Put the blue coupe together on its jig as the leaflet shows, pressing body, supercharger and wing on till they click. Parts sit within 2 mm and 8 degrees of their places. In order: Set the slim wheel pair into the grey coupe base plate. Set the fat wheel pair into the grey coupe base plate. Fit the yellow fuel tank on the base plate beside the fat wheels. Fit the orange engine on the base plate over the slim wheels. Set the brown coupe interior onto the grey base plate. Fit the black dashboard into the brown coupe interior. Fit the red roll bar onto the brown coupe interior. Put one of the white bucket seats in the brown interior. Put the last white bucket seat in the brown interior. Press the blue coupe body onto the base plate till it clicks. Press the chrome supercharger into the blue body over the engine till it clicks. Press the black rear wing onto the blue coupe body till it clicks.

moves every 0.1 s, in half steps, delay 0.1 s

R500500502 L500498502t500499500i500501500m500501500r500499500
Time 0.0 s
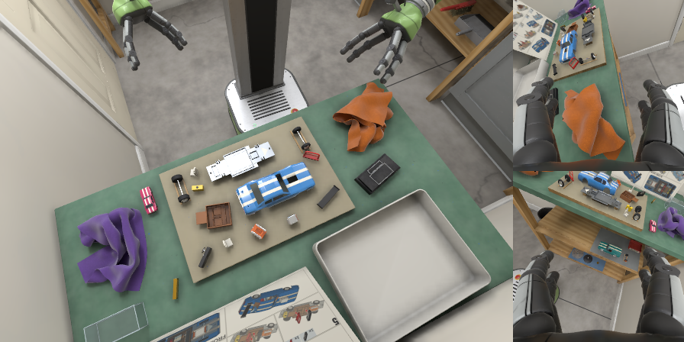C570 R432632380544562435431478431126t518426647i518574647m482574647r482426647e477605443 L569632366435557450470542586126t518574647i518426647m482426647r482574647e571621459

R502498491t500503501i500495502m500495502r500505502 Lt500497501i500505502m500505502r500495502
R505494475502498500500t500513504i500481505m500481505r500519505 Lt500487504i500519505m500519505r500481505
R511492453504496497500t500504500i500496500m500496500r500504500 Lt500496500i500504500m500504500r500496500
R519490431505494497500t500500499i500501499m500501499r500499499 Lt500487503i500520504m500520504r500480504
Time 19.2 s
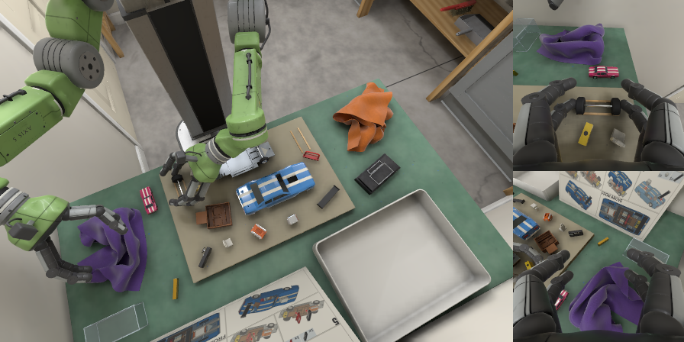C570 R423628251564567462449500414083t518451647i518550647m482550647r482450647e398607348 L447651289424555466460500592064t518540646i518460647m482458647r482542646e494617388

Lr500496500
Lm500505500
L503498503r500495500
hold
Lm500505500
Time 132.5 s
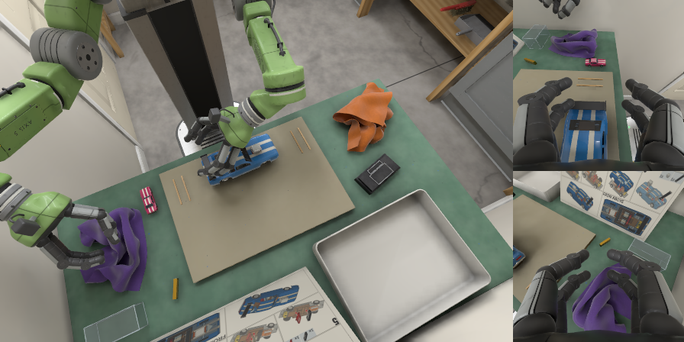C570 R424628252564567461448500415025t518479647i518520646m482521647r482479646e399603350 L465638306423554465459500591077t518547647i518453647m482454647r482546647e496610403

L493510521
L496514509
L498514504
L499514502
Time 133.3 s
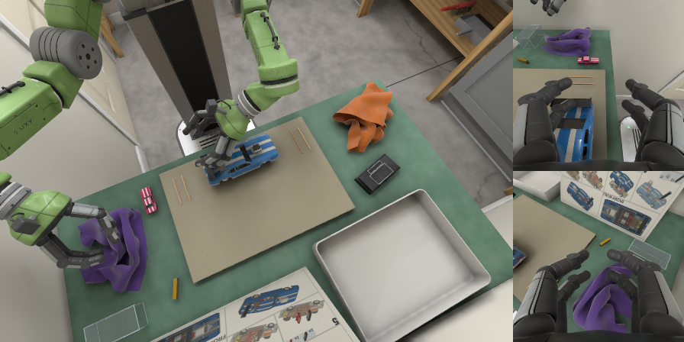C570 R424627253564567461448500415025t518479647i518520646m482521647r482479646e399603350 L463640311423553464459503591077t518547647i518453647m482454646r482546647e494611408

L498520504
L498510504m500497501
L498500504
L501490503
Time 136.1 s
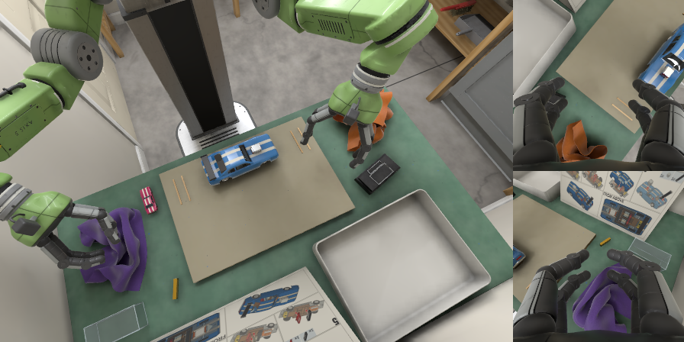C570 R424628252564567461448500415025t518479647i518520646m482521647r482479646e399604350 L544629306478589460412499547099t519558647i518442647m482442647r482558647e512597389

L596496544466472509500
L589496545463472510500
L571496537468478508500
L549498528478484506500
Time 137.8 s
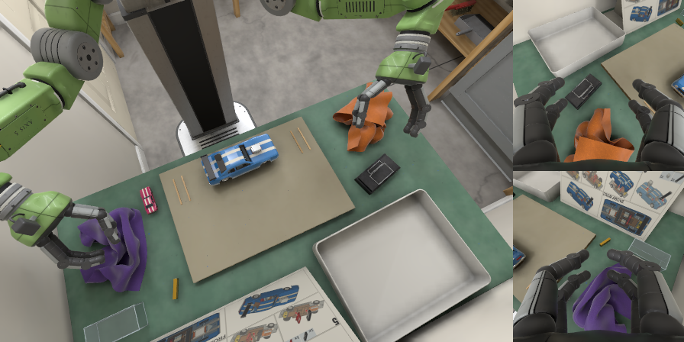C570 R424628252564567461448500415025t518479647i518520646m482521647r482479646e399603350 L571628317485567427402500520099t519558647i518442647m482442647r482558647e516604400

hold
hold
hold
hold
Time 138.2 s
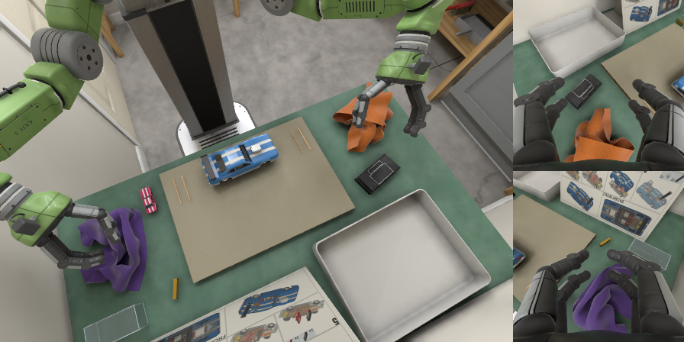C570 R424628252564567461448500415025t518479647i518520646m482521647r482479646e399603350 L572628317485567427402500520099t519558647i518442647m482442647r482558647e516604400

done
